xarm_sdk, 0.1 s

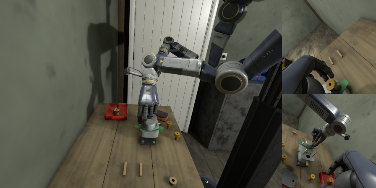R 396 -258 227, 16 27 -95, 48 82 31, 10, tips 15 29 125, 15 65 125, 6 43 74, -10 40 66, -21 39 59. L 489 34 115, 0 0 -100, -12 -99 0, 29, tips 15 -25 125, 24 -69 126, 6 -69 125, -10 -41 66, -22 -39 59. Base. Camera 534 518 430, -6 -92 -39, -100 4 6
right.set_servo_cartesian([395.8, -257.7, 227.0, 162.0, 0.1, 149.8])
right.set_gripper_position(93)
right.move_thumb(15.1, 28.9, 124.6)
right.move_index(15.0, 65.3, 125.0)
right.move_middle(6.3, 43.4, 73.8)
right.move_ring(-9.7, 40.4, 66.2)
right.move_little(-21.1, 38.9, 59.4)
left.set_servo_cartesian([489.0, 34.0, 114.6, 179.8, 0.0, -6.6])
left.set_gripper_position(256)
left.move_thumb(15.4, -25.0, 124.8)
left.move_index(23.8, -68.8, 125.7)
left.move_middle(6.0, -69.0, 124.9)
left.move_ring(-9.8, -40.6, 65.9)
left.move_little(-21.6, -38.9, 59.2)
base.move(0.0, 0.0, 0.0)

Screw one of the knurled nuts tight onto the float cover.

right.set_servo_cartesian([395.8, -257.2, 227.1, 162.1, 0.1, 149.8])
right.set_gripper_position(90)
right.move_thumb(15.2, 27.9, 124.6)
right.move_index(14.8, 64.9, 124.9)
right.move_middle(6.2, 43.5, 74.0)
right.move_ring(-9.7, 40.4, 66.3)
right.move_little(-21.0, 38.2, 58.6)
left.set_servo_cartesian([489.5, 33.8, 114.9, 179.8, 0.0, 17.4])
left.set_gripper_position(196)
left.move_thumb(15.4, -32.0, 124.8)
left.move_index(23.8, -62.8, 125.7)
left.move_middle(6.0, -65.0, 125.9)
left.move_ring(-9.8, -40.8, 65.5)
left.move_little(-20.8, -39.6, 59.5)
base.move(-0.1, -0.2, 0.0)
